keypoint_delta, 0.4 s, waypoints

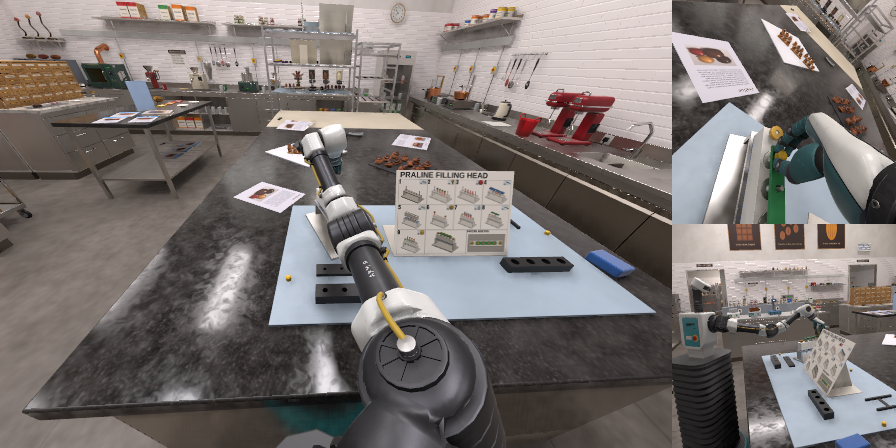R -24 372 775, 0 100 1, -6 -1 100, 7, tips 16 36 124, 23 56 125, 5 59 125, -10 43 56, -22 42 51. Base. Head -58 34. Camera 564, 2 58 81, 100 -3 0

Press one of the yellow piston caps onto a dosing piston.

R500496501500501507501501493t499520493i499491496m500489495r500500500l500500500 B500500500
